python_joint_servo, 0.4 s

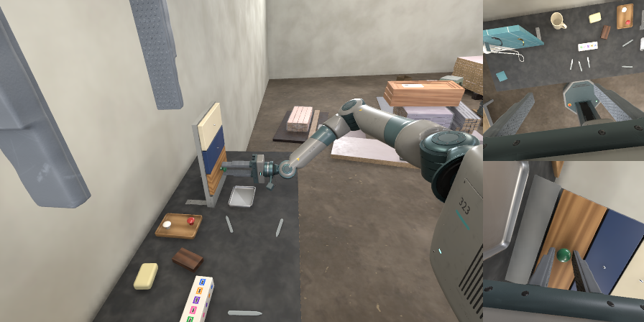R joints 74 77 -108 103 -54 -44 -142, 709 -535 110, 100 -1 0, 0 23 97, 37. L joints 154 11 -140 47 -27 115 -158, 561 200 625, 0 0 -100, 0 -100 0, 128. Torso joints 609. Base. Camera 448 355 691, 18 -84 -51, -98 -16 -8
right.servo_j([1.287, 1.338, -1.892, 1.800, -0.951, -0.763, -2.487])
right.gripper.move(0.037)
left.servo_j([2.684, 0.188, -2.435, 0.828, -0.477, 2.011, -2.751])
left.gripper.move(0.128)
torso.move(0.609)
base.move(0.000, 0.000, 0.000)

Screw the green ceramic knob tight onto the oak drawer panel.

right.servo_j([1.298, 1.337, -1.906, 1.797, -0.956, -0.765, -2.699])
right.gripper.move(0.031)
